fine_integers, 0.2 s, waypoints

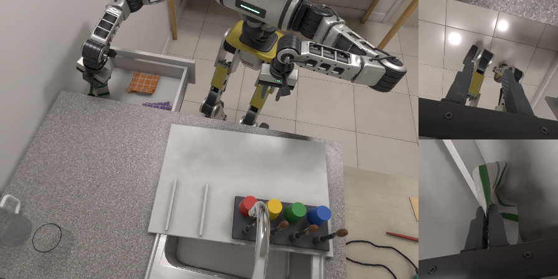R 555 -421 150, 8 -34 -94, -9 93 -34, 4. L 324 208 267, 0 0 -100, 33 -94 0, 39. Base. Camera 920 300 1011, -41 -22 -89, -52 85 3
55523,-42138,14977,-1615,30296,-5331,392,32383,20805,26684,30958,5336,-30,3910,0,0,0

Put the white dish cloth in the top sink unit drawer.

55287,-40243,12826,-1668,30255,-5378,630,32384,20814,26708,30929,5482,34,3910,20,0,0
